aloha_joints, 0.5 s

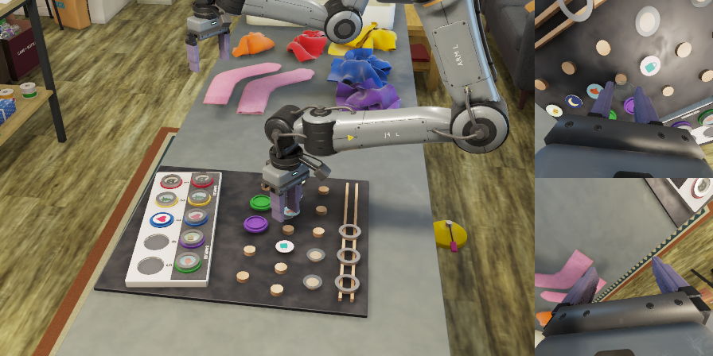R joints 15 4 -16 99 19 -114 32, 490 -188 237, 0 0 -100, 57 82 0, 94. L joints -31 5 -5 115 -15 -84 -15, 240 213 71, 0 0 -100, 60 80 0, 37. Torso joints 712. Base. Camera 120 1257 859, 13 -82 -56, -99 -15 -1
[-0.546, 0.088, -0.088, 2.013, -0.260, -1.459, -0.269, 0.40, 0.261, 0.068, -0.272, 1.729, 0.335, -1.986, 0.551, 1.00, 0.712, 0.000, 0.000, 0.000]

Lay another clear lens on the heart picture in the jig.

[-0.193, 0.011, -0.026, 1.751, -0.279, -1.559, -0.343, 0.37, 0.261, 0.068, -0.272, 1.729, 0.335, -1.986, 0.550, 1.00, 0.712, 0.000, 0.000, 0.000]
